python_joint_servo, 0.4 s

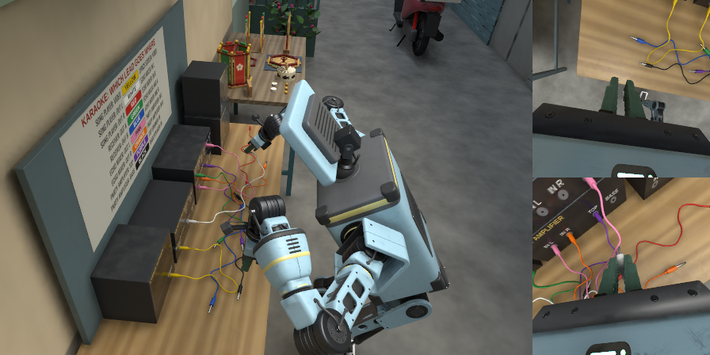R joints 147 81 -106 131 61 -83 75, 495 -415 941, 56 -26 -78, -41 -91 0, 11. L joints 145 70 -73 124 107 -109 58, 405 326 1058, 23 0 -97, 1 -100 0, 12. Torso joints 321. Base. Camera 312 1086 1934, 5 -80 -60, -99 -10 4
right.servo_j([2.573, 1.408, -1.857, 2.281, 1.069, -1.449, 1.314])
right.gripper.move(0.011)
left.servo_j([2.524, 1.215, -1.275, 2.163, 1.864, -1.896, 1.010])
left.gripper.move(0.012)
torso.move(0.321)
base.move(0.000, 0.000, 0.000)

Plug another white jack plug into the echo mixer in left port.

right.servo_j([2.532, 1.304, -1.822, 2.166, 1.151, -1.263, 1.072])
right.gripper.move(0.000)
left.servo_j([2.523, 1.215, -1.275, 2.162, 1.864, -1.895, 1.009])
